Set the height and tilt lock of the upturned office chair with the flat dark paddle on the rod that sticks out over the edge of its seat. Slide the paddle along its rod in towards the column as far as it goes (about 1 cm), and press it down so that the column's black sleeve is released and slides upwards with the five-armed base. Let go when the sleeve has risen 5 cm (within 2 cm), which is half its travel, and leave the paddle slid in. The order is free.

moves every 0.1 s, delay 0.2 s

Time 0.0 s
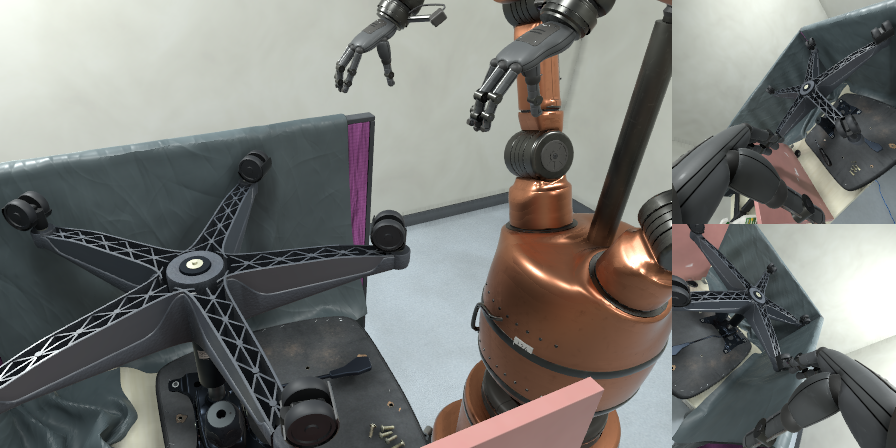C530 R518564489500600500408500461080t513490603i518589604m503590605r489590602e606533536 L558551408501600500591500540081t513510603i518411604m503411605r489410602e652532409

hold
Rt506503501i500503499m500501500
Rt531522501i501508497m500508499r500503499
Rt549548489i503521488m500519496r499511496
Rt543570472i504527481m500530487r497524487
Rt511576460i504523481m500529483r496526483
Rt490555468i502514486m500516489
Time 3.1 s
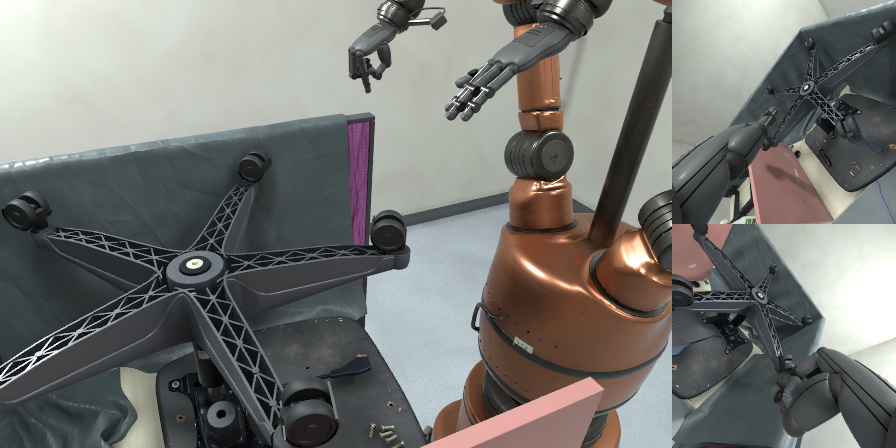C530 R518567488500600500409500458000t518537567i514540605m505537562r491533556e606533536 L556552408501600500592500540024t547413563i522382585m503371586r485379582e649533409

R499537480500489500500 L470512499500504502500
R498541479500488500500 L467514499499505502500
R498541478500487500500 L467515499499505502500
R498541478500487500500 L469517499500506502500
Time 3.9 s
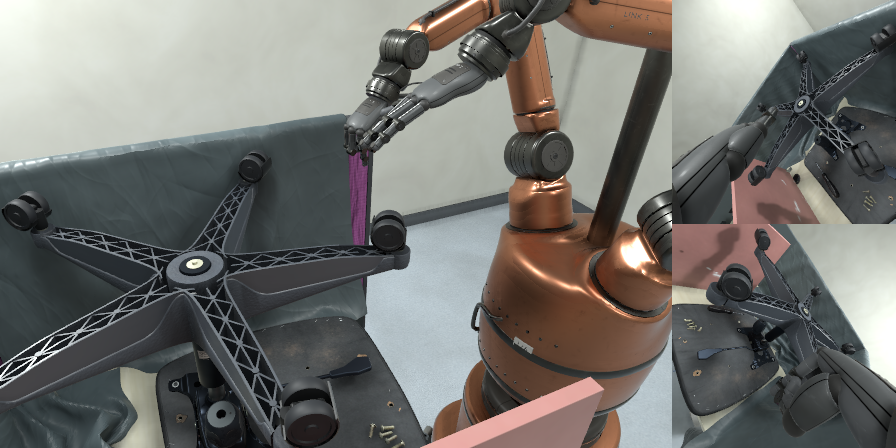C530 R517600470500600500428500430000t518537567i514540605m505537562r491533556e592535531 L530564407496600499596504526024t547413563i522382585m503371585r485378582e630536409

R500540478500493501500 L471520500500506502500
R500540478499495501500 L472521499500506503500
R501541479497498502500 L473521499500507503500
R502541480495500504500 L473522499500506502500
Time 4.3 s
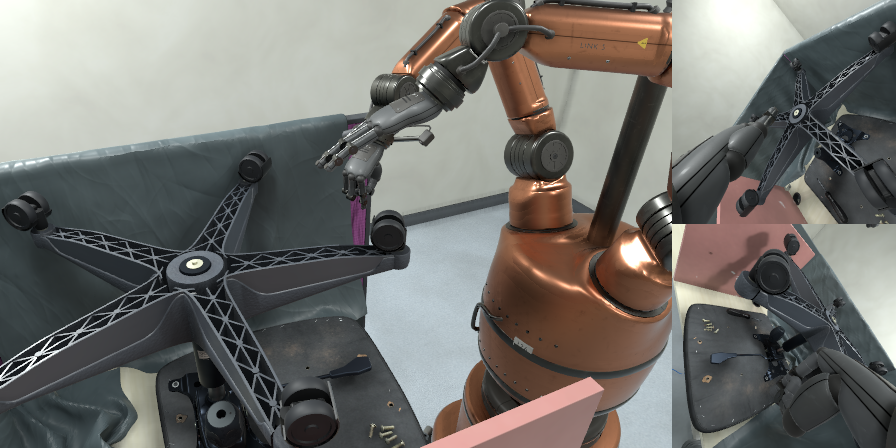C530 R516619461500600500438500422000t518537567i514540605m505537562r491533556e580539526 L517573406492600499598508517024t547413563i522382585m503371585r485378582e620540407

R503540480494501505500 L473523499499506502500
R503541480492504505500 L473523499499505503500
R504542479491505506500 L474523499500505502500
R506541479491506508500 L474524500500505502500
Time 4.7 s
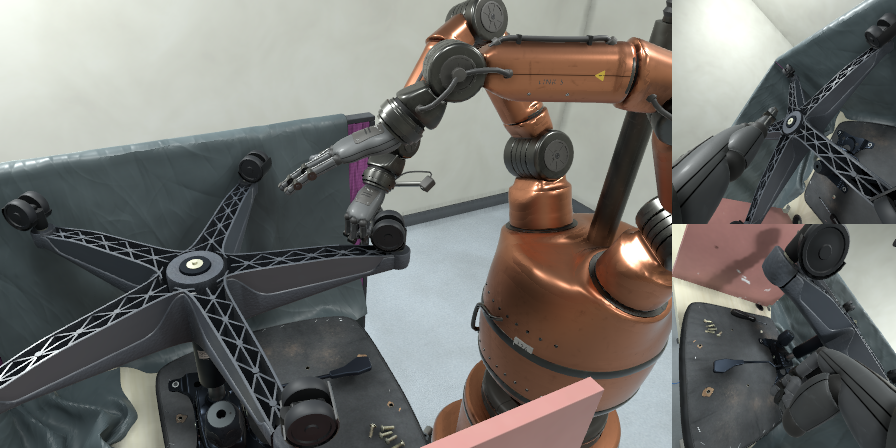C530 R517637452494600493438491422000t518537567i514540605m505537562r491533556e571543516 L504583406489599499599511507024t547413563i522382585m503371585r485378582e609547406

R506541480491508508500 L474525499500504502500
R507540481492509508500 L476525499
R509540482492509509500 L476524500
R510535484492508509500 L479522500
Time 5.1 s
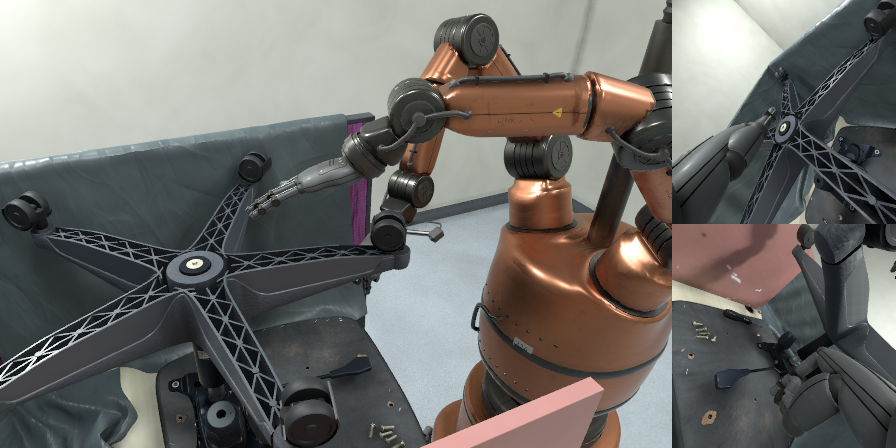C530 R519656442482597481432474431000t518537567i514540605m505537562r491533556e563552497 L493594405487599500599513501024t547413563i522382585m503371585r485378582e599556405

R511529487493507508500 L483519500
R510522490494505507500 L487514500
R507515493495503506500 L491509500
R504508496496502504500 L495505500
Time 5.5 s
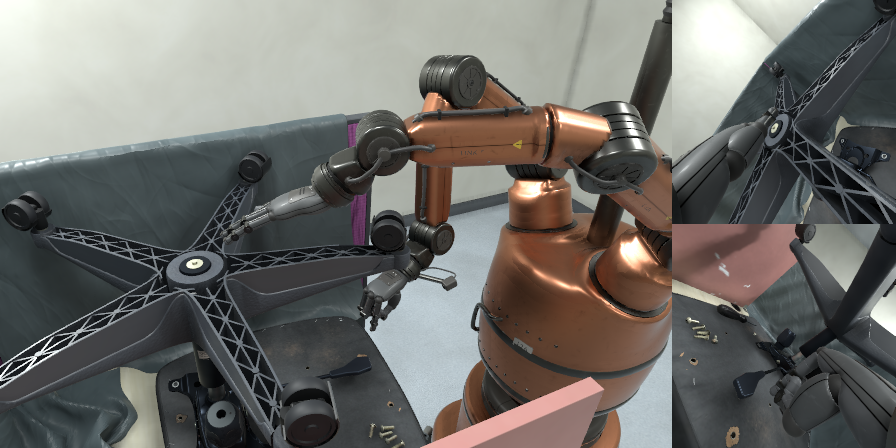C530 R523670435468591474429459443000t518537567i514540605m505537562r491533556e556567482 L484604405487599500599513501024t547413563i522382585m503371585r485378582e591564407

hold
R501500500
hold
hold
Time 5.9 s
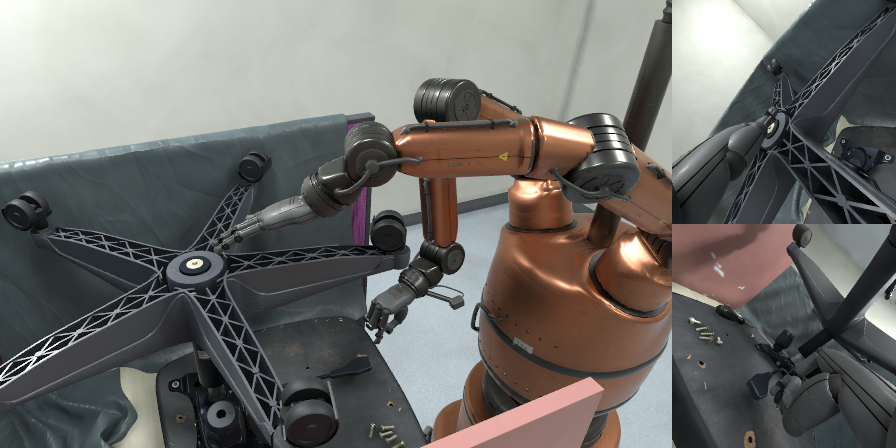C530 R524673434463588471430453446000t518537567i514540605m505537562r491533556e555571479 L482606405486599500599514501024t547413563i522382585m503371585r485378582e589566407

R501507498 L499505500
R501518494 L496513500
R498522490 L494517499
R495520488500499500500 L493515499
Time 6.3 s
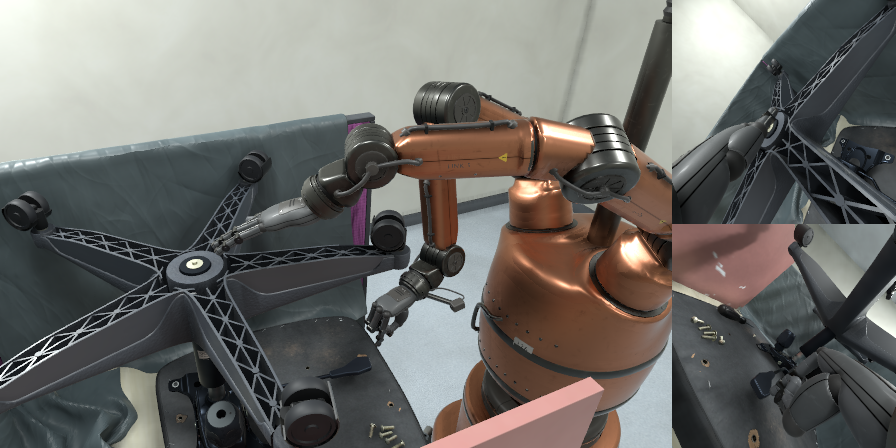C530 R524677433463588471430453446000t518537567i514540605m505537562r491533556e554574477 L481608405486599500599514501024t547413563i522382585m503371585r485378582e588567407

R491513489 L495512500
R486505492 L498510501
R483500494 L500509500
R481499495 L500510500m501502502
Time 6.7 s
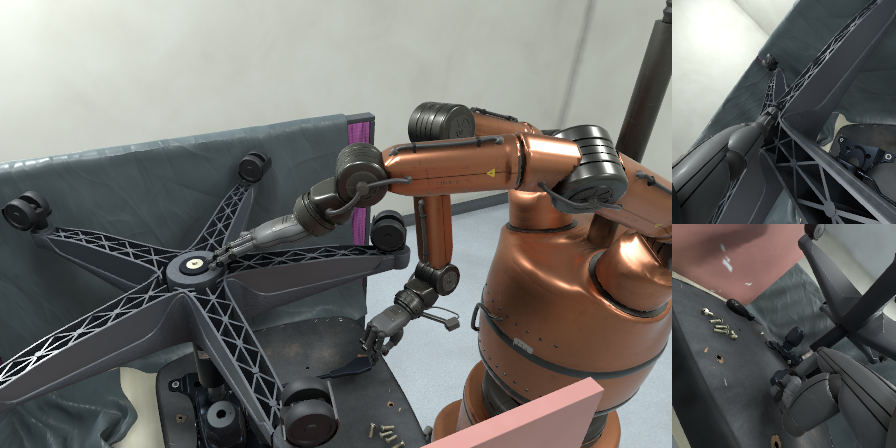C530 R521683428464588471430453445000t518537567i515536603m505537562r491533556e552581474 L479614405486599500599514501025t547413563i522382585m503370584r485378582e586570407

R484499496i499506502 L500509500i500498497
Li500498497m501503504
R499498502500501501500 Lm501503504
R509496506i497514506 Li500499497
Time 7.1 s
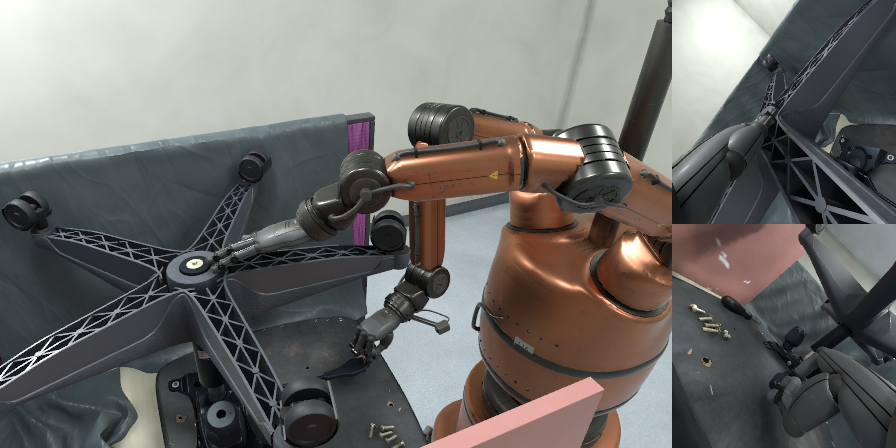C530 R516683426464589471430454445000t518537567i517529599m505537562r491533556e552581475 L479615405484599500599516501027t547413563i522380582m504368581r485378582e587569406

R509491505i497515506 Li500499497m500505506
R503486502i498511503 Li500499497m500505507
R494487498i499504501 Li500499497m500506507
R485492494i500498500 Li500499497m500507509
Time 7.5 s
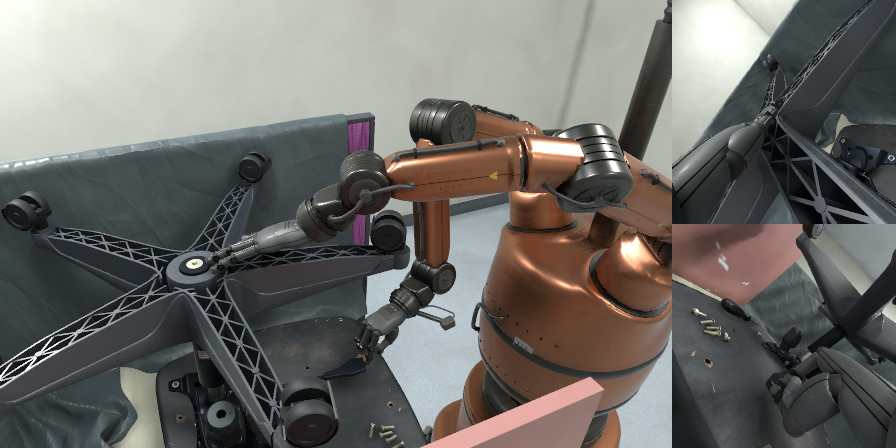C530 R519680428463588471430453446000t518537567i514544606m505537562r491533556e553577475 L479615405484599500599516501027t547413563i522380582m504367581r485378581e587569406

R483499493i501497499 Li500499496m500509511
R486506495i500497499 L500506501500501497500m500509510
R491511497 Li500499496m500510511
R496513499i500499500 L500506501i500500501m501511511
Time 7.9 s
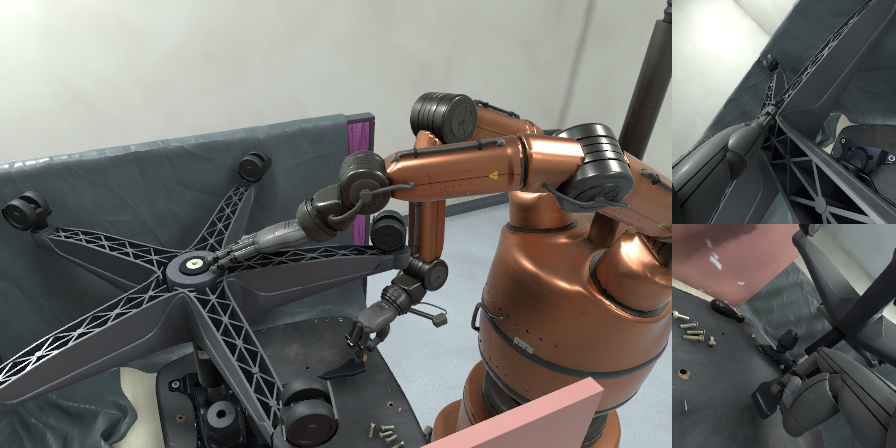C530 R513679426463588471430453446000t518537567i514541605m505537562r491533556e553578476 L479615405483599500599517501027t547413563i522379580m503368582r485378582e587569406

R498519500 L500505501i500499501m501512512
R499529500 L501503501m501509508
R499529501 L501498501i500501502m501512510
R499519501 L500490500m501507506
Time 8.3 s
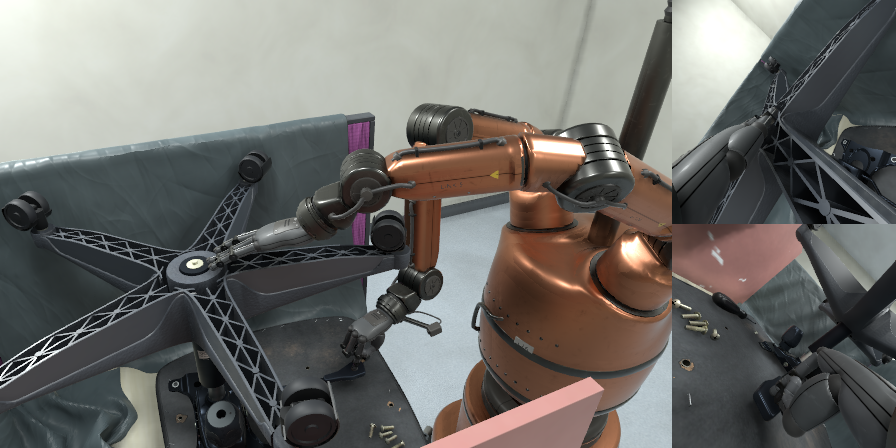C530 R512685425462588470431452446000t518537567i515539604m505537562r491533556e551584474 L479614405483598500598517501025t547413563i522378579m503372587r485378582e587569406

R499510501 L500487500
R499508500 L500486500i500501501
R499494500i500502501 L500487500m502510509
R499474500 L500491501m502509509
